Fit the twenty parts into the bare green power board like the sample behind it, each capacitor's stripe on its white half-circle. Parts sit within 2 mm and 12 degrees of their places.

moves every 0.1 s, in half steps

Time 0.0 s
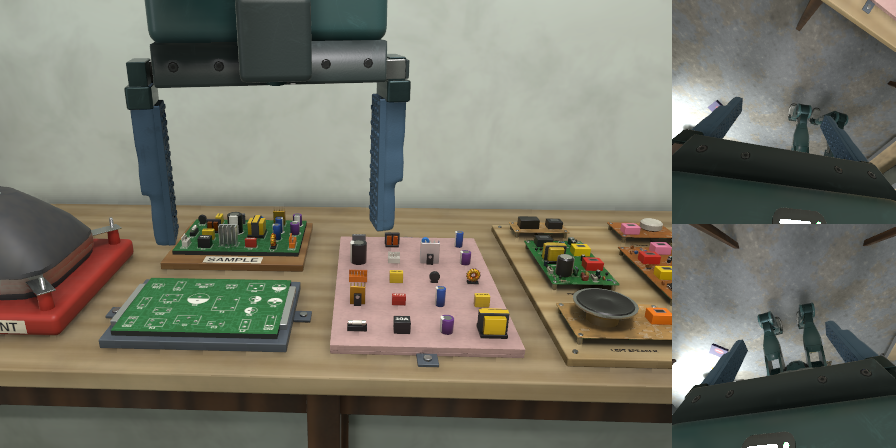C521 R591527318500600499599500516110e665484311 L492533328500600500599500517110e480488255

hold
B502501497
B506505488
B513511476
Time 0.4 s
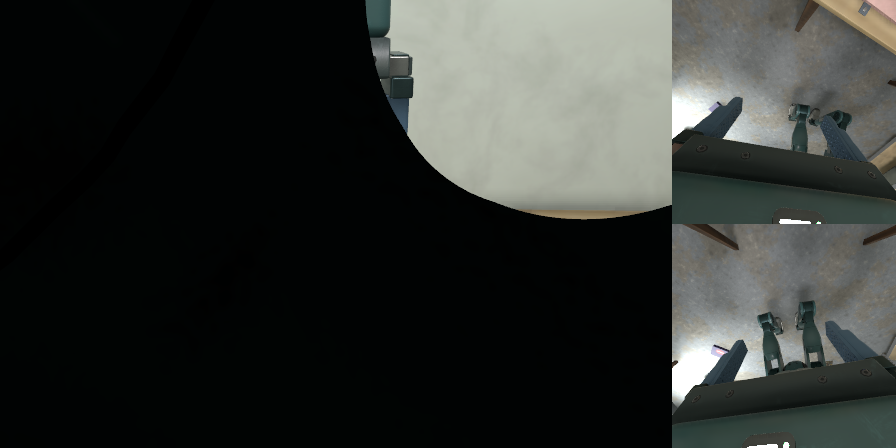C521 R592527320500600499599500514110e665484311 L493533332500600500599500514110e479488258

B519516464
B525520454
B531523445
B535526436
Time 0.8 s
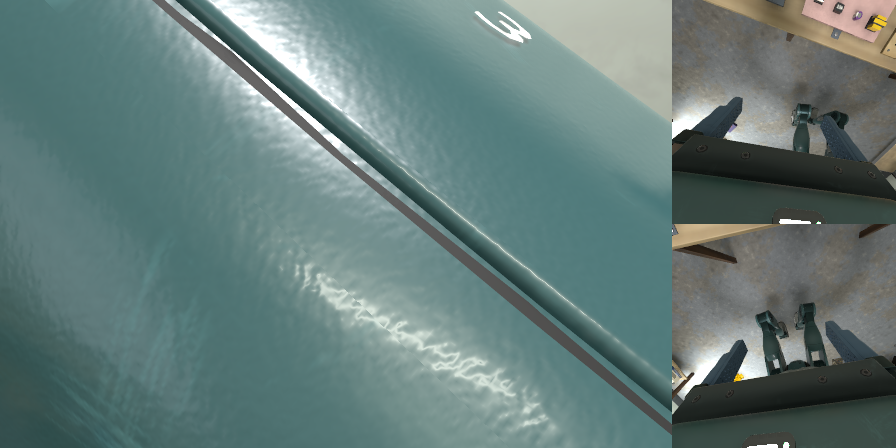C521 R594527330500600499600500499110e666484310 L498533357500600500600500500110e475488282

B539528430
B541530426
B543532423
B543532422
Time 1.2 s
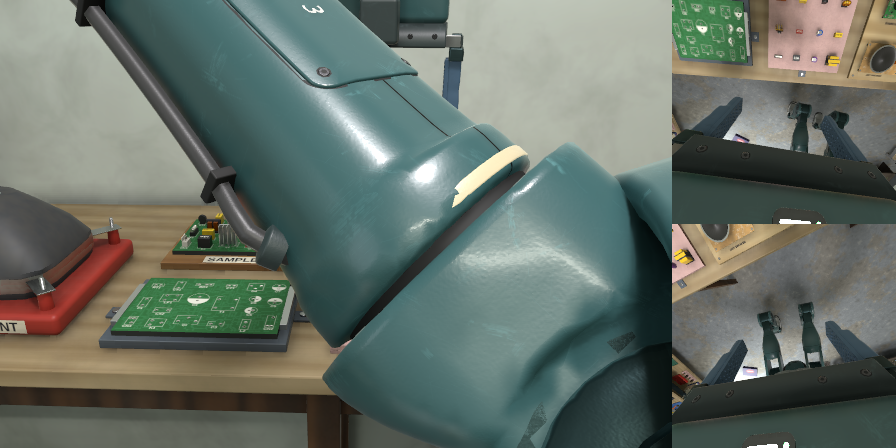C521 R600527343500600499598500480110e667484310 L511533388500600500598500480110e474488324

B543531423
B541530425
B538528430
B534525437
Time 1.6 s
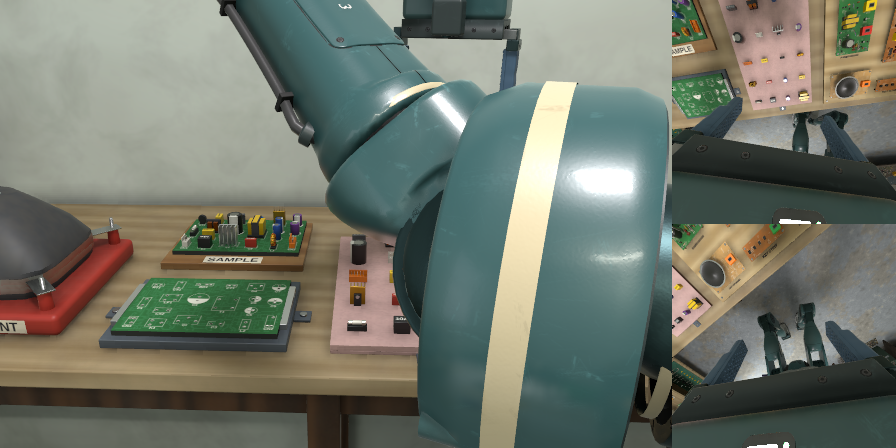C521 R612527357500600499590500456110e668484308 L537534423500600500590500456110e483488366

B530522446
B524519455
B518515466
B512510477
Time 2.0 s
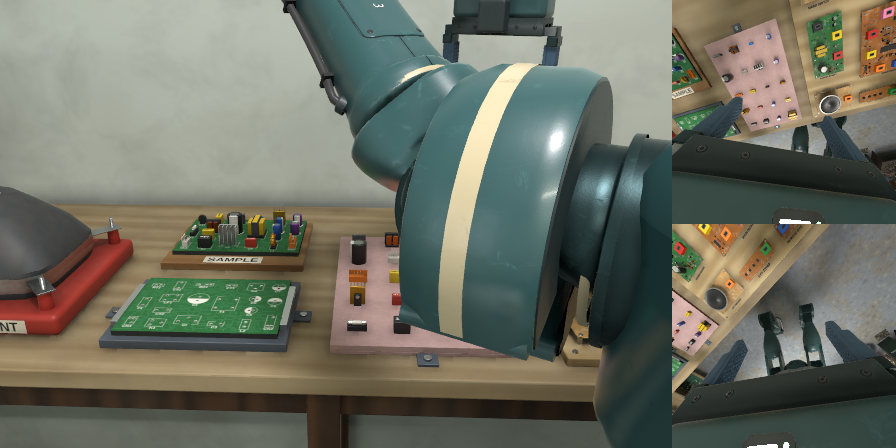C521 R619527363500600499584500445110e668484308 L552534438499600500584500445110e494488391

B506505489
hold
hold
hold
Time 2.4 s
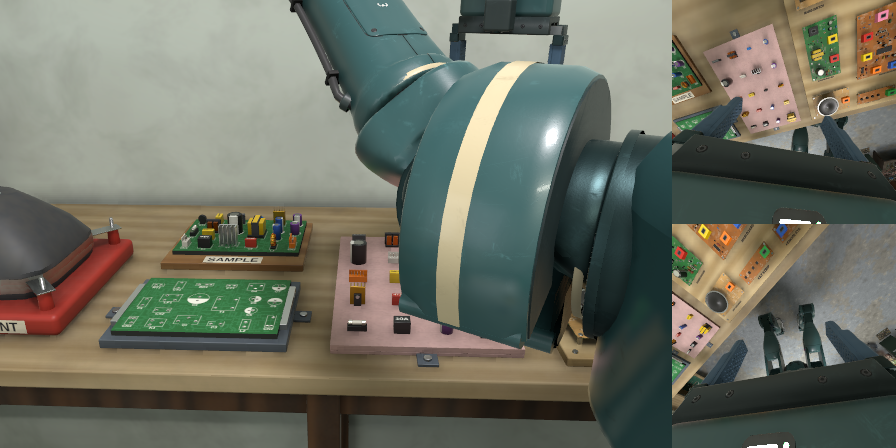C521 R619527364500600499583500444110e668484308 L554533439500600500583500445110e495488394

hold
hold
R500494500 L500494500
R500480500e500482500 L500480500e500482500
R500464500e500464500 L500464500e500464500
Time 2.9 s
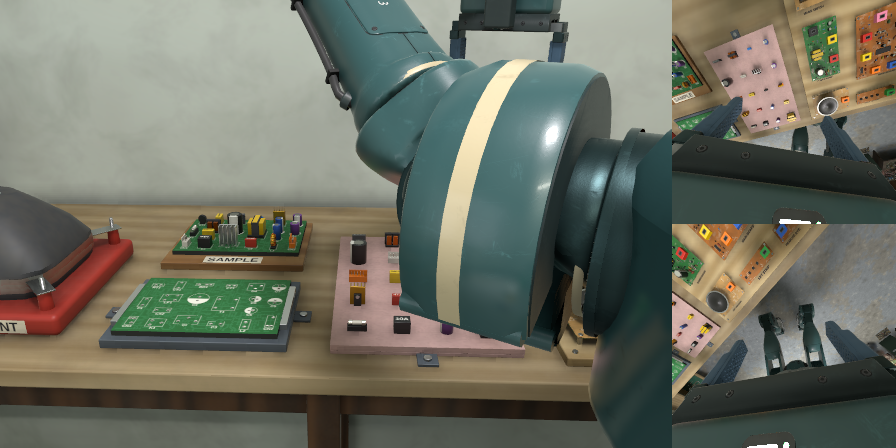C521 R619525364500600499583500444110e668482308 L554531439500600500583500445110e495487394

R500454500e500454500 L500452500e501454499
R500450500e499456499 L500450500e501454499
R500452500e499458499 L500452500e501456499
R500460500e500460500 L500460500e500460500
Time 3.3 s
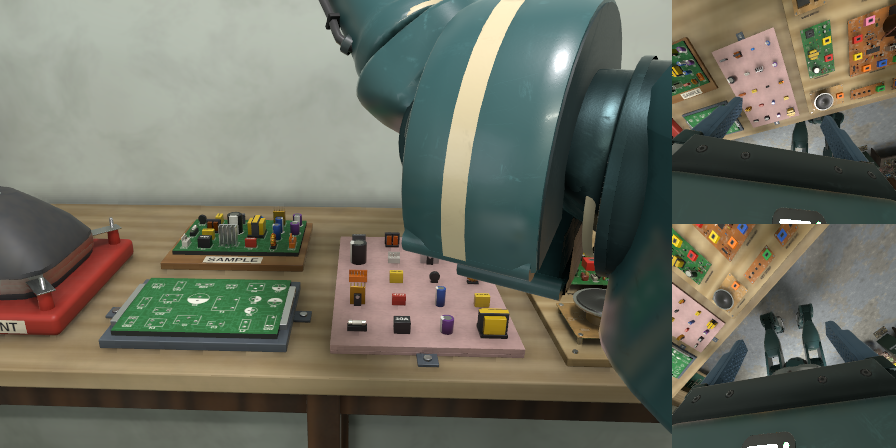C521 R619515364500600499583500444110e668473308 L554521439500600500583500445110e496477393

R500462500e500460500 L500464500e499460501
R500462500e500460500 L500462500e499460501
R500466500e503462500 L500466500e499462501
R500480500e504470501 L500480500e497470503
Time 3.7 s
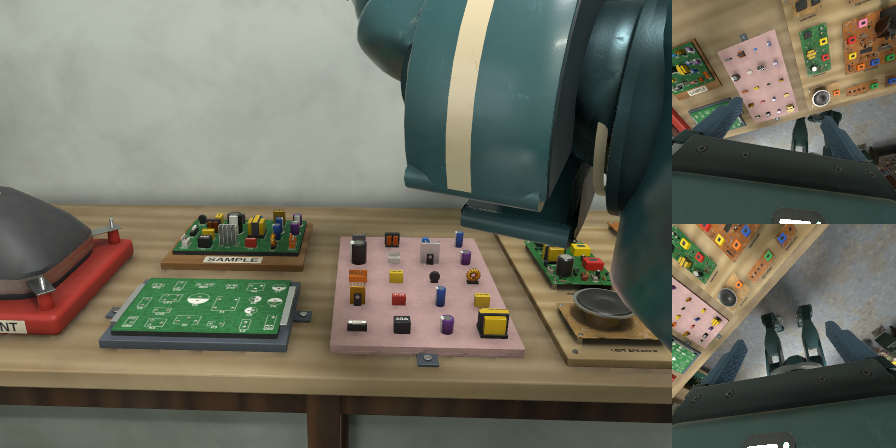C521 R619506364500600499583500444110e668464308 L554513439500600500583500445110e495469394

L500494500
hold
hold
hold
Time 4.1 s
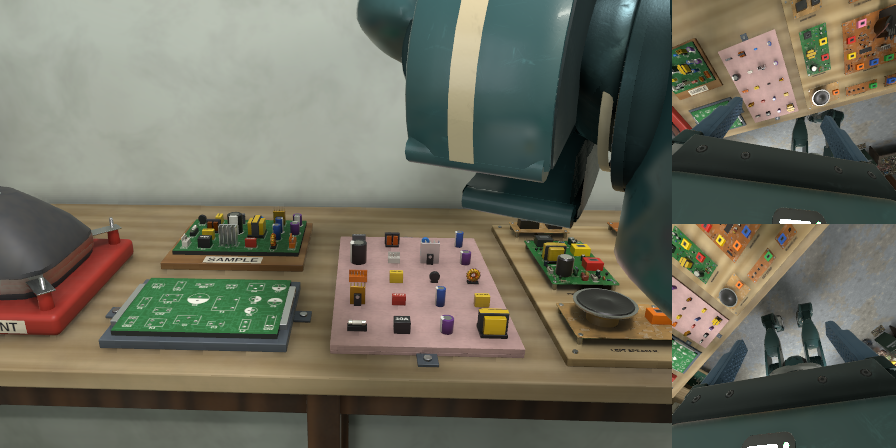C521 R619506364500600499583500444110e668462308 L554512439500600500583500445110e495467394

hold
L485508489500504500460
L468520476500510500460
L444538458500518500460
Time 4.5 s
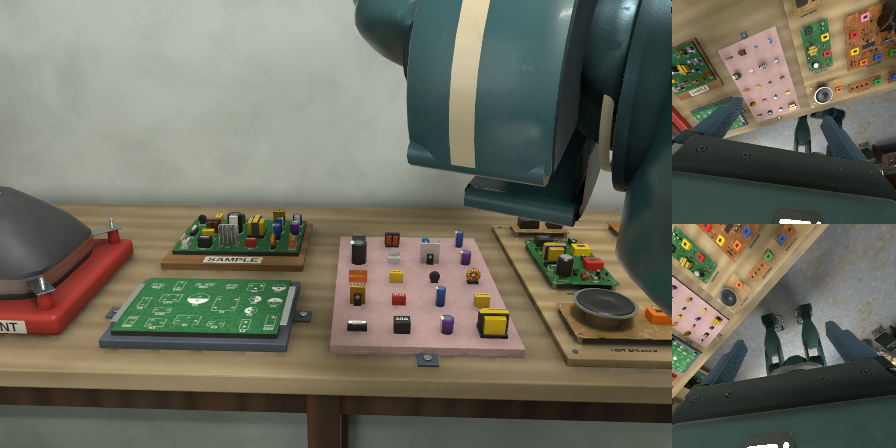C521 R619506364500600499583500444110e668462308 L552513438500600500582500443110e491469393

L426554444500528500500
L418564439500538500500
L416570438499544501460
L419576440499546501460
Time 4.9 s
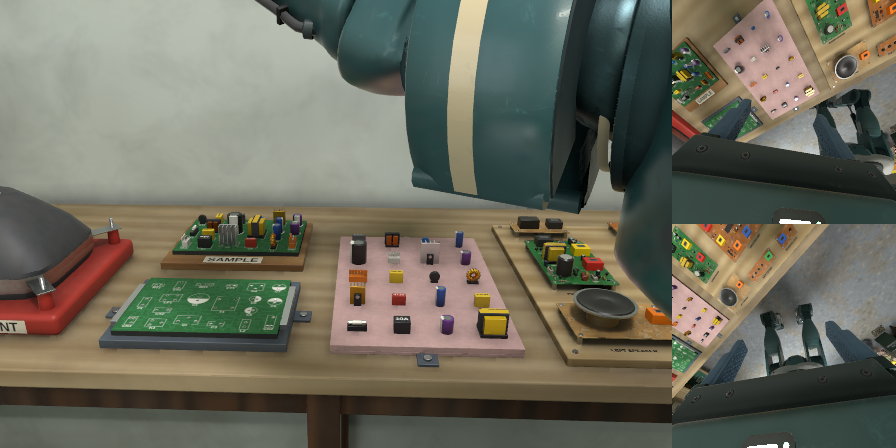C521 R619506364500600499583500444110e668462308 L534527424500600501563500422083e470487387

L426578444499546501460
L444566458499538501460
L462552471499528501463e488604481
L470544476499524501500e489562474
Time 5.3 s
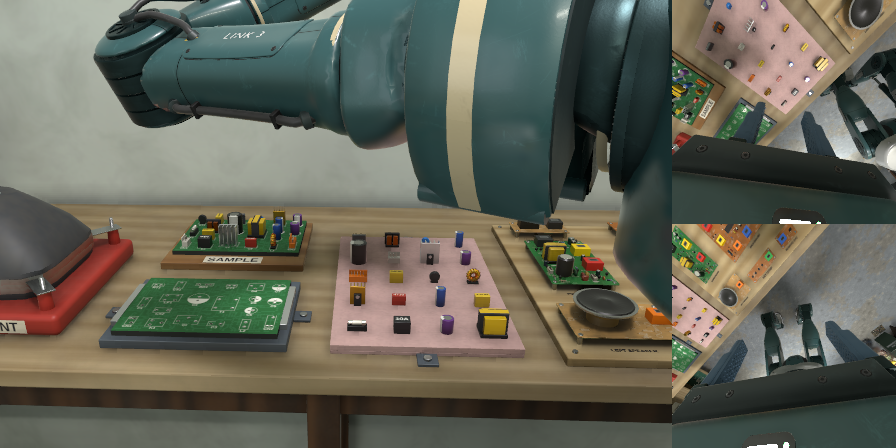C521 R619506364500600499583500444110e668462308 L522541415501600501539500408047e462518383

L469542478497522503500e484542467
L463556475499526501500e479554452
L456584468500538500500e473566425
L456606465500542500500e470554408
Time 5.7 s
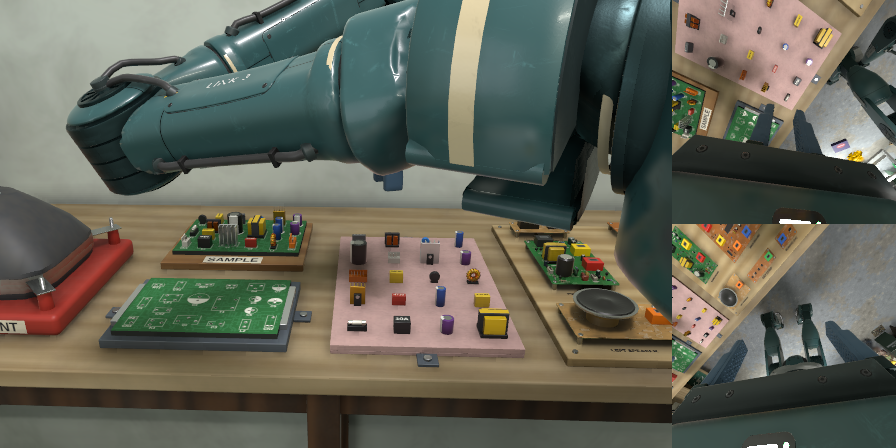C521 R619506364500600499583500444110e668462308 L514555409501600500518500402028e457530371

L460614469501536501500e477544406
L469610478501526501500e486536420
L481602485500518500500e496524445
L491582492499510501500e500524465
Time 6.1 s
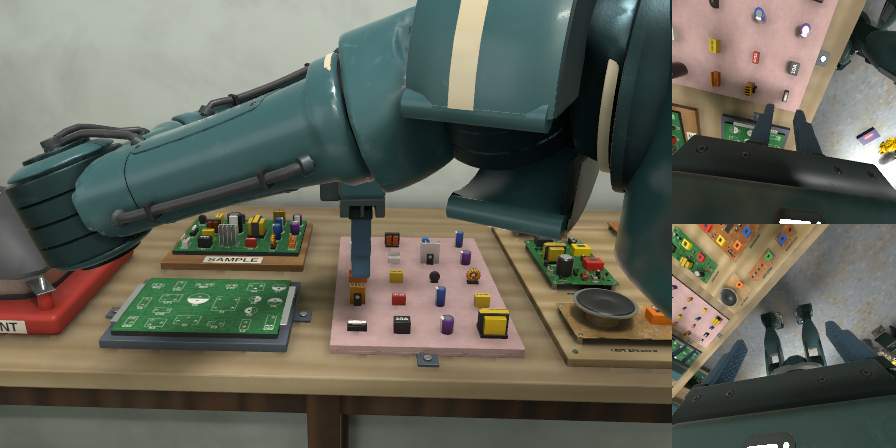C521 R619506364500600499583500444110e668462308 L508578403500600500497500400028e453538354

L496556496500504500500
L500532500
L500514500
L500502500
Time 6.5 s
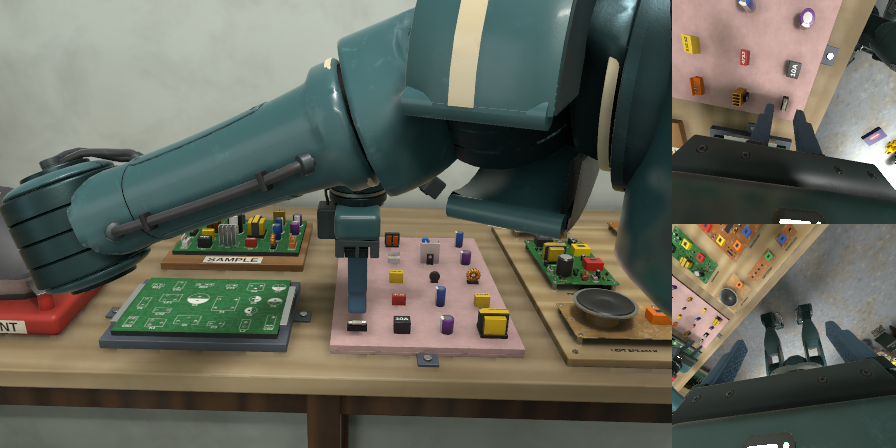C521 R619506364500600499583500444110e668462308 L507587403500600500495500400028e454540351

hold
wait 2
L500508500500500500492
L500516500
L501526499
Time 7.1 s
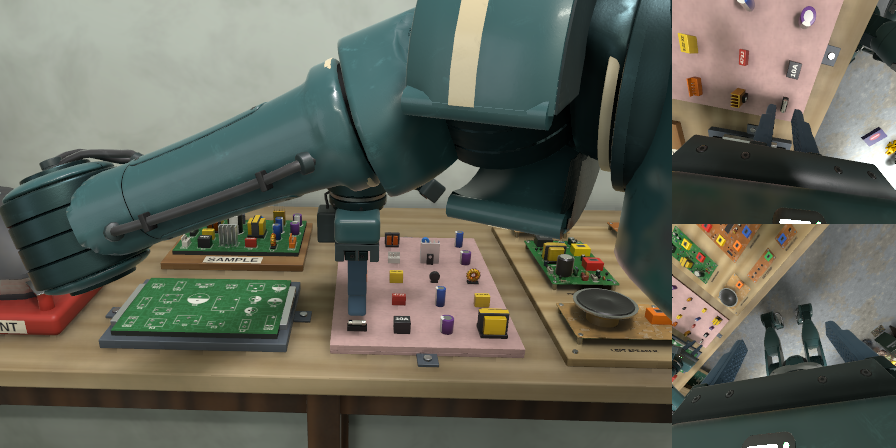C521 R619506364500600499583500444110e668462308 L507588403500600500495500400020e454541351

L501530499
L500528500
L499520501
L500512500
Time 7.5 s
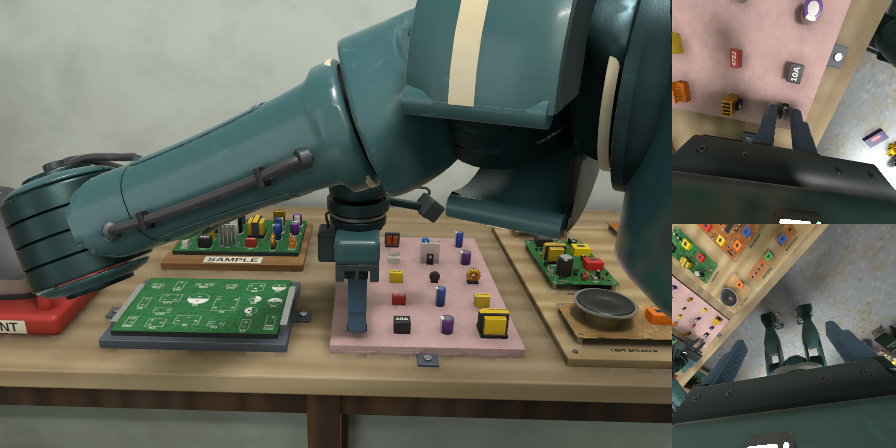C521 R619506364500600499583500444110e668462308 L507594403500600500495500400020e454541350

L500506500500500500487
hold
hold
hold
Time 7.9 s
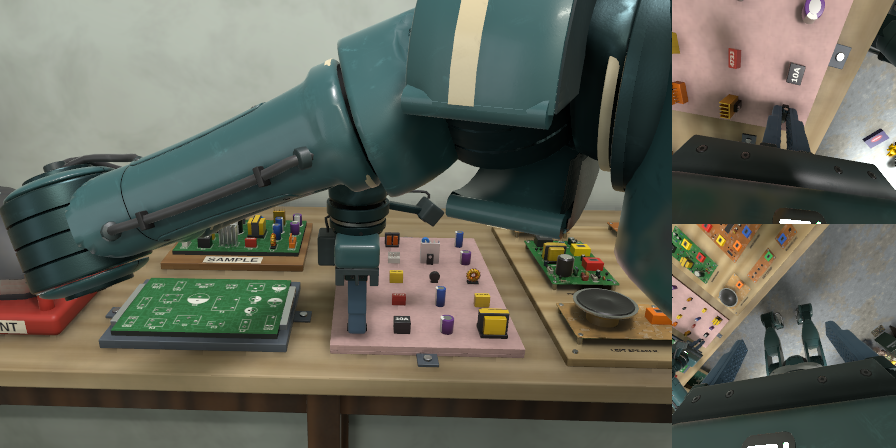C521 R619506364500600499583500444110e668462308 L507595403500600500495500400008e454541350

hold
hold
L500488500500500500497
L493476502500496500500
L461470508500484500500
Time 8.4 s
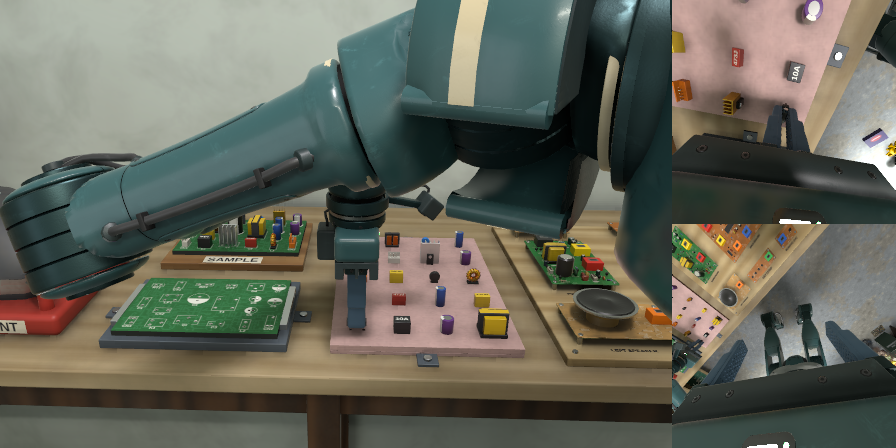C521 R619506364500600499583500444110e668462308 L506592403500600500496500400008e454541350

L421472515500468500500
L391482523500446500500
L375494528500424500500
L368500529499412501500
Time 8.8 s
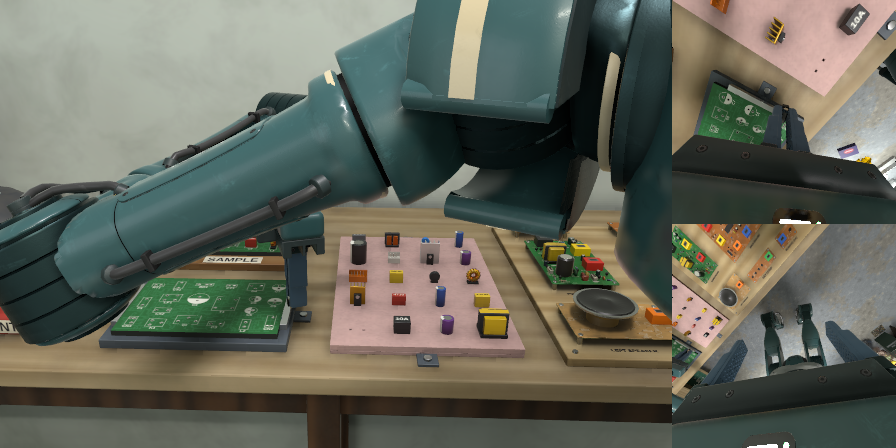C521 R619506364500600499583500444110e668462308 L485588408501600500534500406008e454545340

L367502528499408501500e504510487
L367502528500404500500e501506501
L368500529501404501500
L377500529500410503500
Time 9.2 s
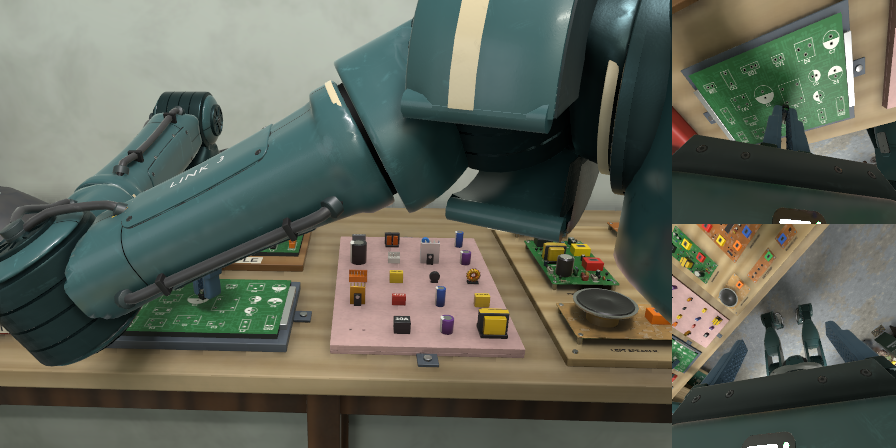C521 R619506364500600499583500444110e668462308 L457588413501600500586499450008e455547340

L392502524499420501500
L422506518499440501500
L451510512500462503500
L475508507500482503500
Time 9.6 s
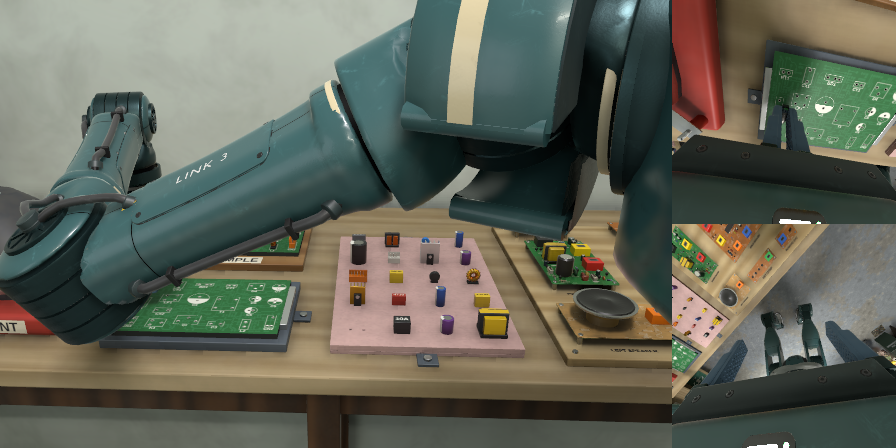C521 R619506364500600499583500444110e668462308 L439589417501600499600499493008e455546345

hold
L499500501501500501500
hold
hold
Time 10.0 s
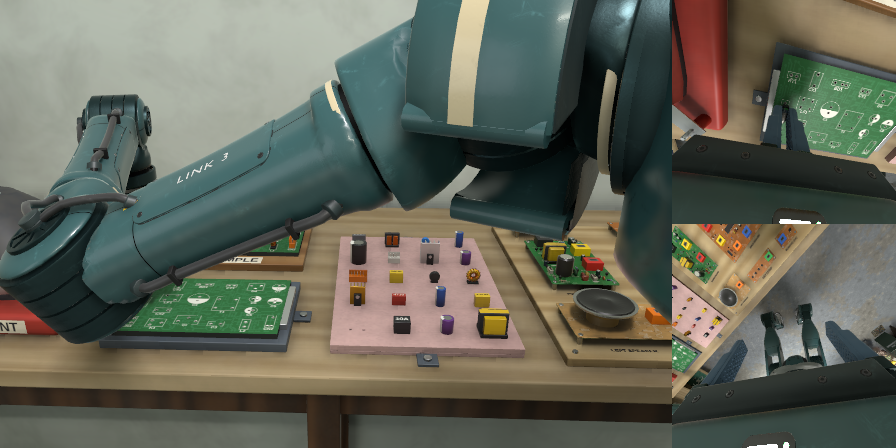C521 R619506364500600499583500444110e668462308 L438590417500600500600500495008e455546346

L500502500
L500504503
L500506503
L499508501
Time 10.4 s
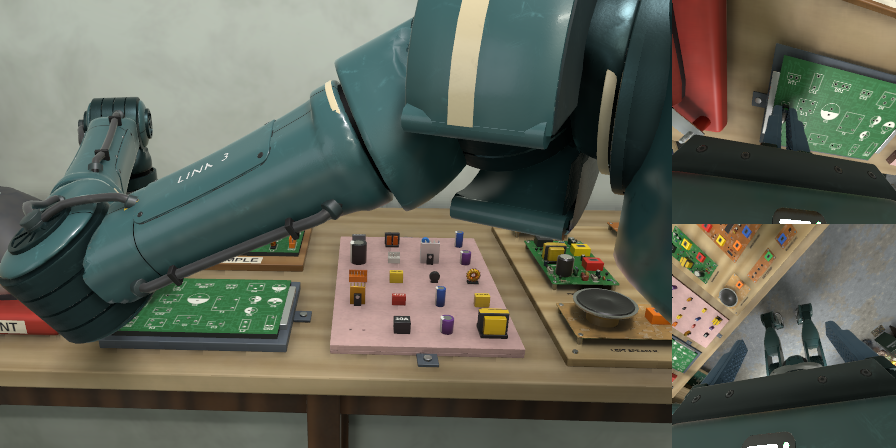C521 R619506364500600499583500444110e668462308 L438591418500600500600500495008e455547346

L500508500
L500506500
L500506500
L500508500
L500510500
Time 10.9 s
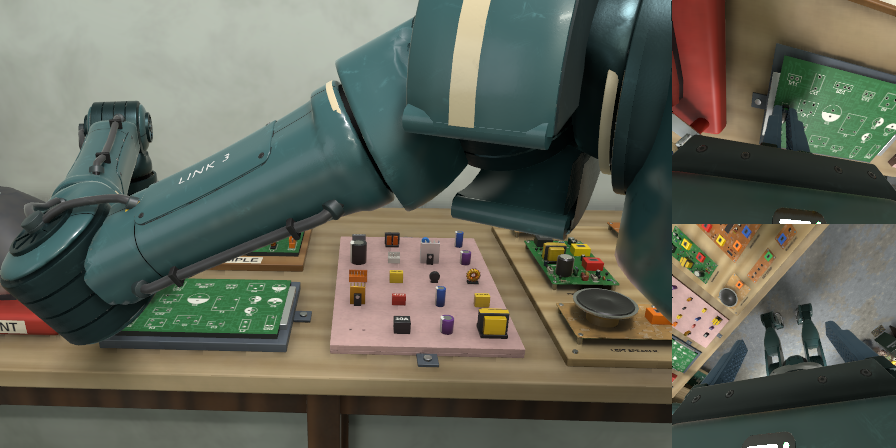C521 R619506364500600499583500444110e668462308 L438592418500600500600500495008e456547346

L500512500
L500514500
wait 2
L500506500
L500498500
L501496499506500500500
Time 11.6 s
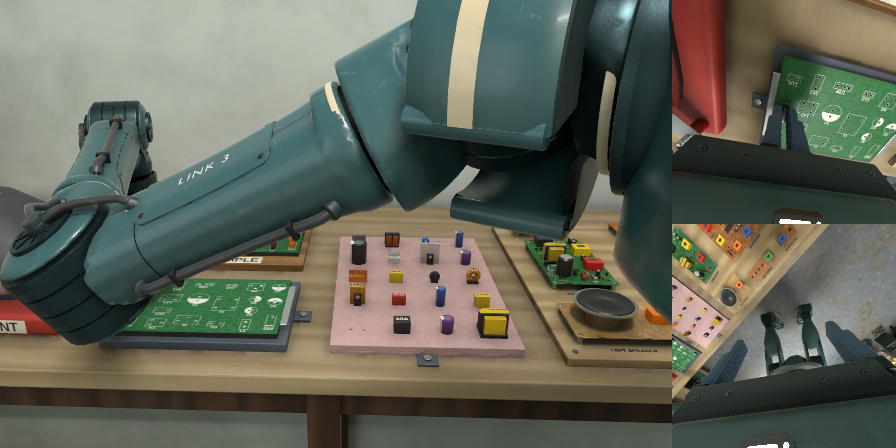C521 R619506364500600499583500444110e668462308 L438592418500600500600500495008e456547346

L500496497510498501500
L500502497
L500506500503500500500
L501508501
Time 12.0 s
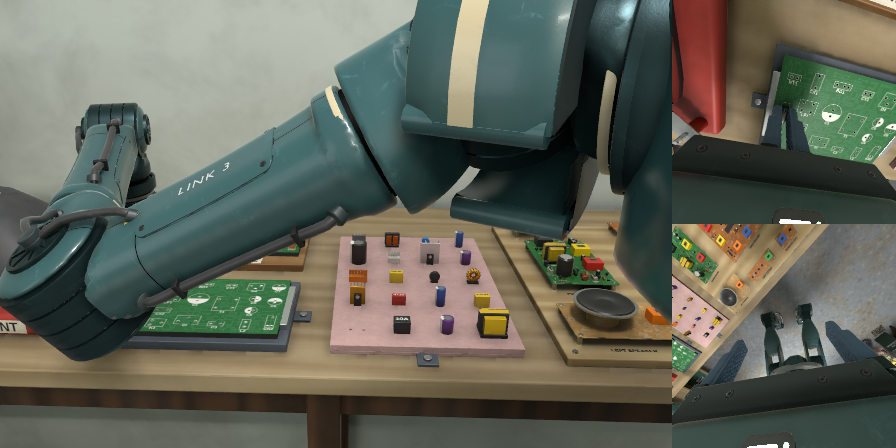C521 R619506364500600499583500444110e668462308 L438592417499600504600501496008e456548343

L500508500
L500510500
L500508500
hold
hold
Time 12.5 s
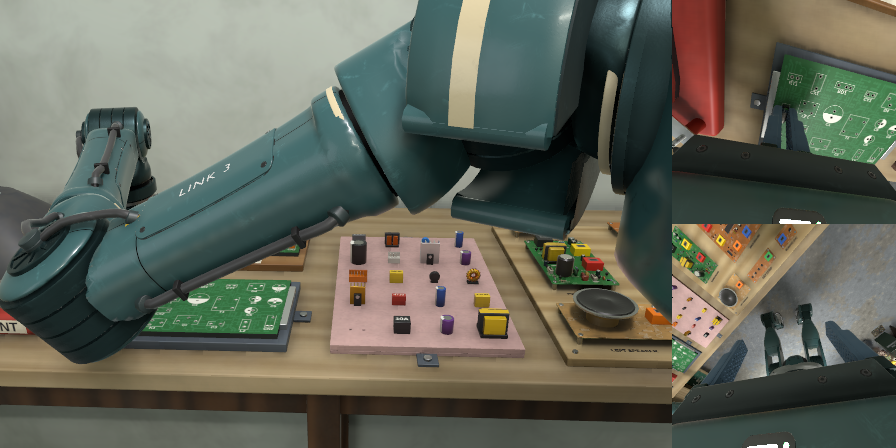C521 R619506364500600499583500444110e668462308 L438593417499600504600501496008e456549343

hold
L500504500500500500508
hold
hold
hold
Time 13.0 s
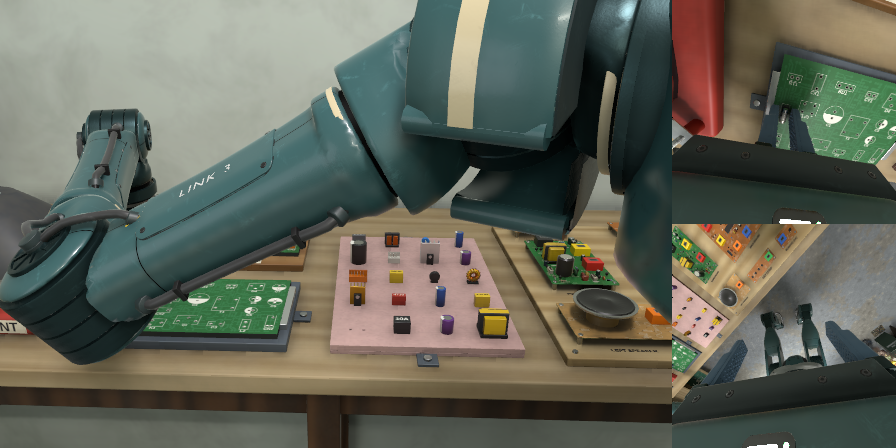C521 R619506364500600499583500444110e668462308 L438593417499600504600501496016e456549343

hold
hold
L500486500
L501468501
L514444502
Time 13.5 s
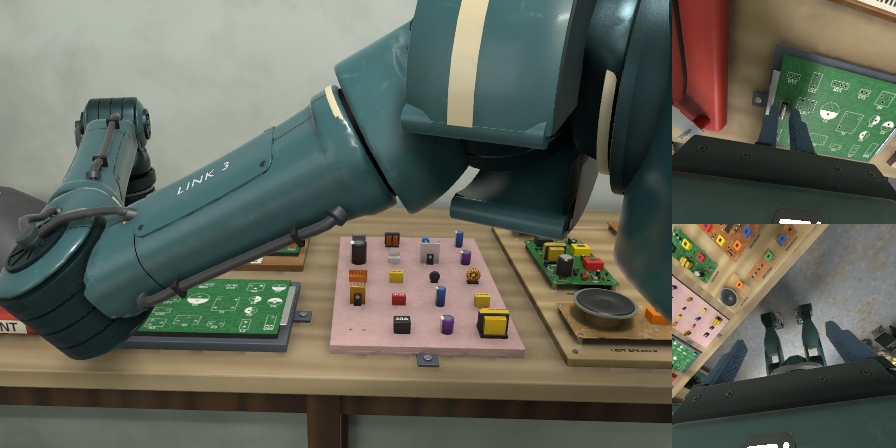C521 R619506364500600499583500444110e668462308 L439589418499600505600501496016e456548343

L535434500499504499504
L575452500499518499500e496490499
L609482501500536500500
L626498501499558501500
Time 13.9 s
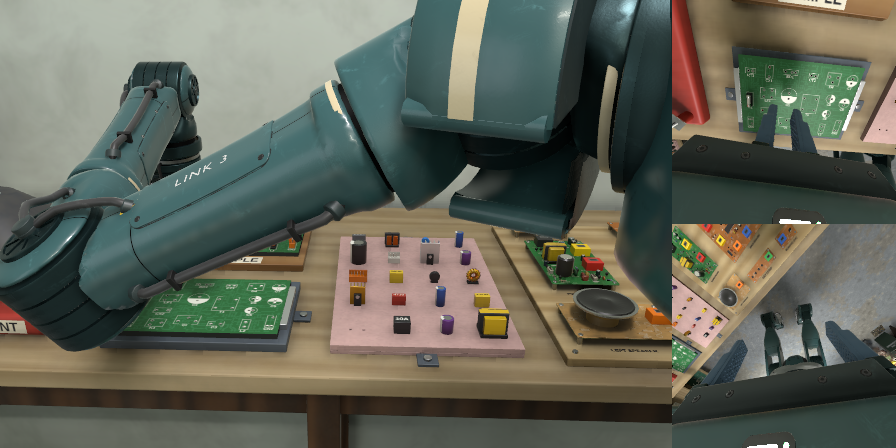C521 R619506364500600499583500444110e668462308 L457581418500600504597501477020e455547344

L632502500497576500500
L632502500497586500500
L632500500497590500500
L632500500497592500500
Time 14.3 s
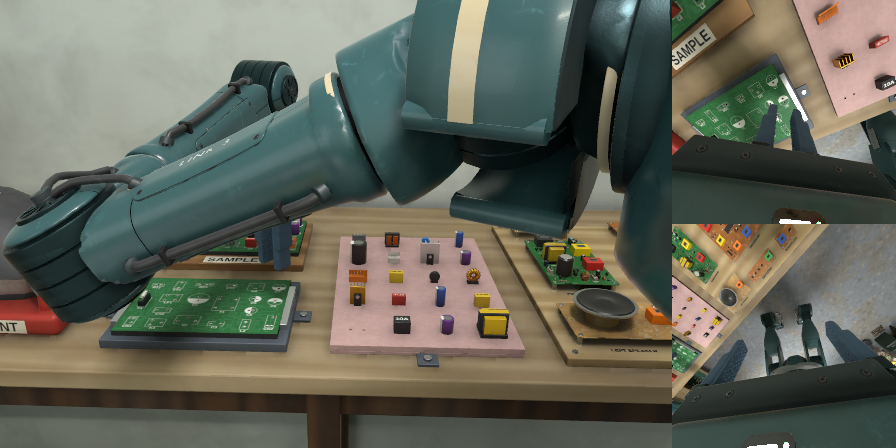C521 R619506364500600499583500444110e668462308 L485580418501600502565501424020e455544349

L632502503497590500500
L632502503499586501500e503446583
L629504503499580501500e508430593
L615520501500564500500e516422593
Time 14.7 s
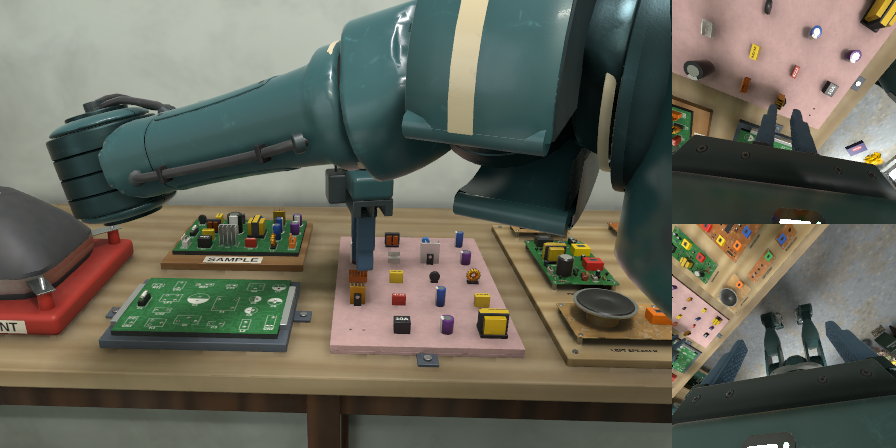C521 R619506364500600499583500444110e668462308 L512581418499600500509500400020e456533366

L591536501500542500500
L551542500499522499500
L519538503
L504524501
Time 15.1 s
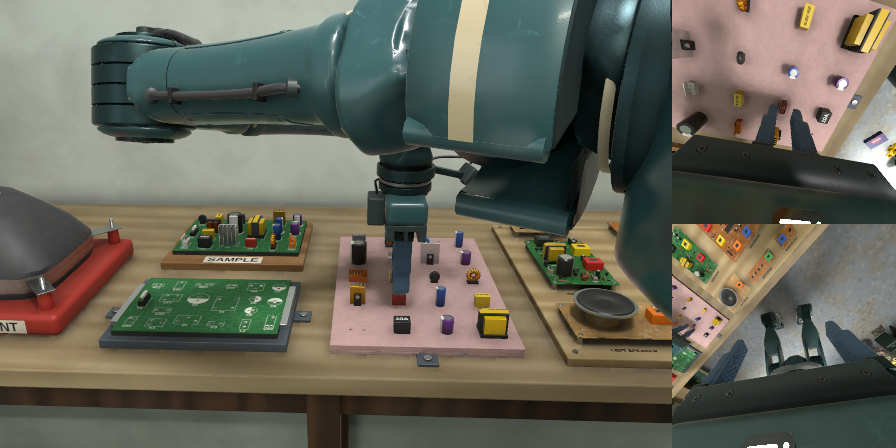C521 R619506364500600499583500444110e668462308 L522590418499600499495499400020e460520379

L500508500501500499500
hold
L499500501
hold
hold
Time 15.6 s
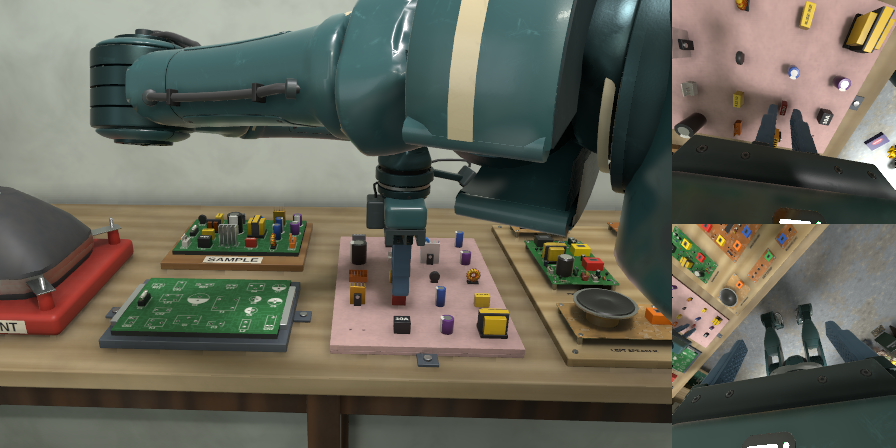C521 R619506364500600499583500444110e668462308 L521590418500600500495500400020e459520379

hold
L500510500
L499518501
L499522501
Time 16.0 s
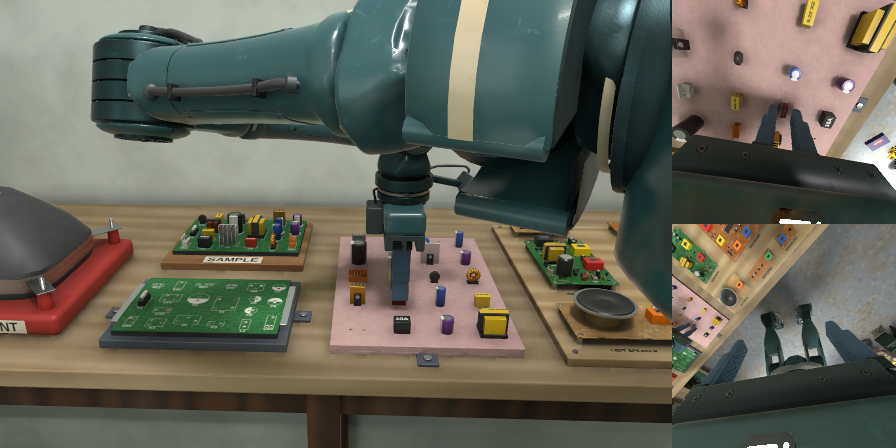C521 R619506364500600499583500444110e668462308 L521592418500600500495500400020e460520379

L500520500
L500514500
L501506501500500500480
hold
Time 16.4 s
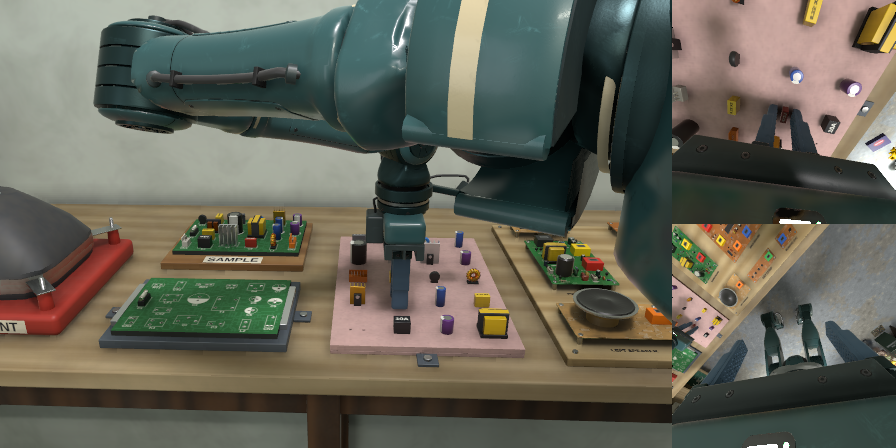C521 R619506364500600499583500444110e668462308 L521595418500600500495500400020e460518381

hold
L500500500
hold
hold
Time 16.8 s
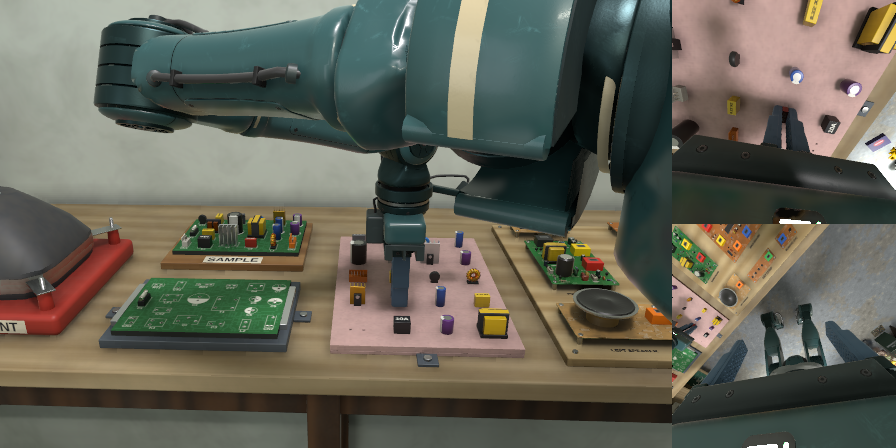C521 R619506364500600499583500444110e668462308 L521595418500600500495500400007e461517381

hold
hold
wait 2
L500488500
L496474499
